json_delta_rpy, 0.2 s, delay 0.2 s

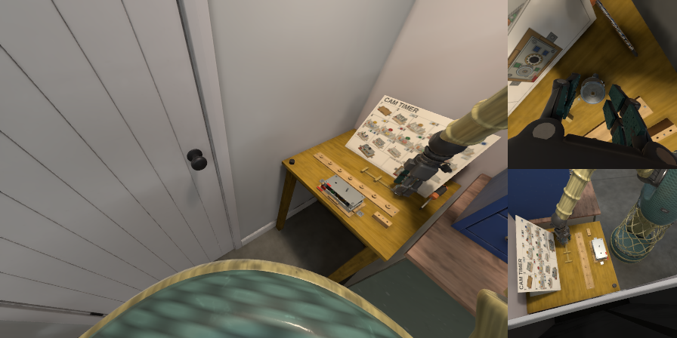R 682 -531 847, 0 0 -100, -95 33 0, 53. Camera 130 13 1414, 69 12 -72, 17 -98 0

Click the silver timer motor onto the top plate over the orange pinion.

{"arm": {"position": {"x": -0.7, "y": -0.8, "z": -0.9}}}
